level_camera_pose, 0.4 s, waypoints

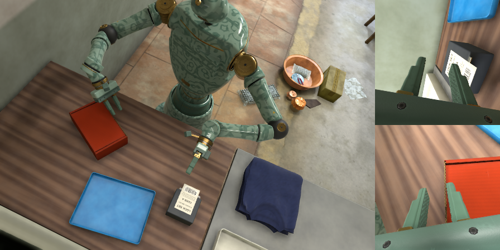R -137 1058 635, 48 74 -48, -68 -3 -73, 28. L 195 1058 370, -44 32 -84, 15 95 28, 36. Base. Camera 1226, 15 86 48, 98 -18 0
R466765409548574452432497427028 L549764343456532416515595528036 B500500500

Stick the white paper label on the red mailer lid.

L548765342456532416515595528036 B470486541
